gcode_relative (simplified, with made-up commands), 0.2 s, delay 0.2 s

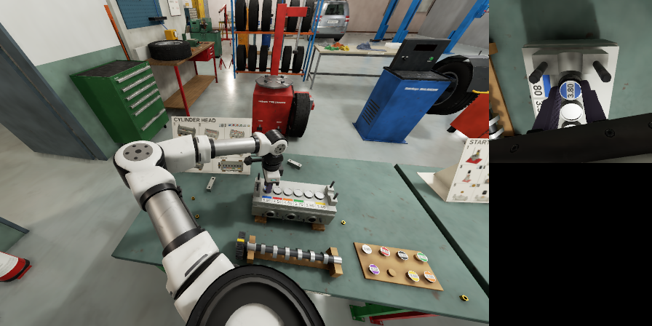R 676 -24 943, -1 0 -100, 98 21 -1, 28. Base. Camera 251 12 1478, 71 10 -69, 14 -99 0

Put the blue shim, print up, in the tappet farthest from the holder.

G91 G1 X0.2 Y-0.3 Z-0.9 A0.0 B-0.2 C0.0 S40.4
